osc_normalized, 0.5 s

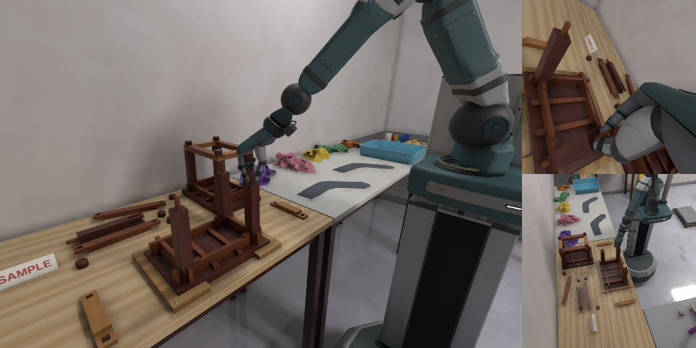R 399 -417 1029, 0 0 -100, 61 -79 0, 0, tips 15 36 124, 16 57 125, 7 44 70. Base. Camera 834 73 1267, -66 -68 -33, -72 69 0

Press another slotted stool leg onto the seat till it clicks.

[-0.011, 0.013, -0.108, 0.000, 0.000, 0.000, 1.00, 0.000, 0.000, 0.000, 0.000, 0.000, 0.000, 0.000, 0.001, -0.019, 0.000, 0.000, 0.000]
